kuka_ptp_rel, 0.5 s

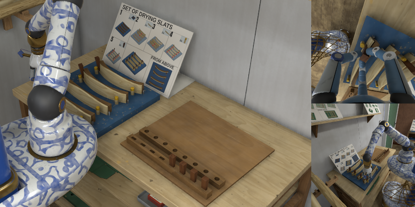R joints -28 46 41 104 -43 45 100, 308 400 118, 3 1 -100, 99 -14 2, 17, tips 0 -13 144, 17 7 146, -17 7 146. Torso joints 560. Base. Camera -571 -1032 1240, 59 54 -60, 69 -73 2

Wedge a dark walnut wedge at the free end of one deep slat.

GRIP(33.7)
SET_thumb({thumb_x 0.0, thumb_y -10.7, thumb_z 2.3})
SET_index({index_x 5.0, index_y 4.6, index_z 1.2})
SET_middle({middle_x -5.1, middle_y 4.1, middle_z 1.2})
